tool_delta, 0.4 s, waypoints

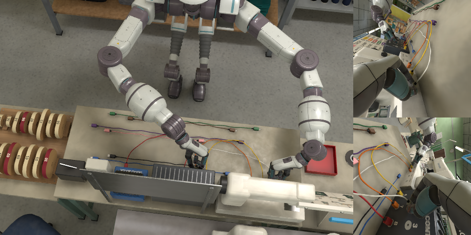R 110 1632 501, -5 82 -58, 99 -5 -15, 2, tips 23 42 153, 24 73 155, 9 56 78. L 495 1707 454, -14 81 -56, 99 10 -10, 1, tips 24 -43 153, 24 -74 155, 9 -55 79. Base. Camera 1757, 1 91 42, 100 -1 0

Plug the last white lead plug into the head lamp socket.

R500500500501500501503t500498500i500502500m500500501 L500500503499500499503t500503500i500498500m500500500 B500500500
